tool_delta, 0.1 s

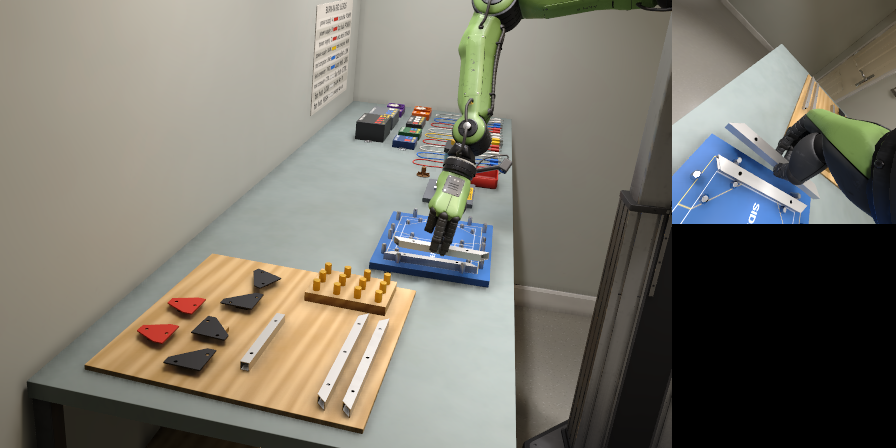R 241 513 1253, -15 98 14, -31 9 -95, 10, tips 16 35 124, 24 60 126, 6 60 125, -10 43 56. Base. Camera 592, 3 36 93, 100 -7 0

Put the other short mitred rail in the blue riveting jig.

R500500500500500500490t503522492i498489495m500490496r500500500 B437500506
